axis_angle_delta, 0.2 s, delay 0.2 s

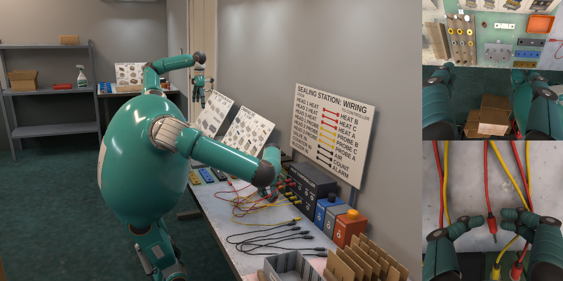R 468 -148 0, -1 5 -100, -9 99 6, 24, tips 0 -22 129, 12 20 130, -12 20 130. L 300 360 337, 0 0 -100, 0 -100 0, 126, tips 0 75 145, 12 -74 147, -12 -74 147. Base. Camera -164 -1268 733, 29 89 -34, 95 -31 1

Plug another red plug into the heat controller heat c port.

right position: 0.3 -0.1 -0.1; rotation: -0.83 0.40 0.38 0.2; gripper: 2.6; thumb: 0.0 0.0 0.0; middle: 0.0 0.2 0.1
left position: 0.0 0.0 0.0
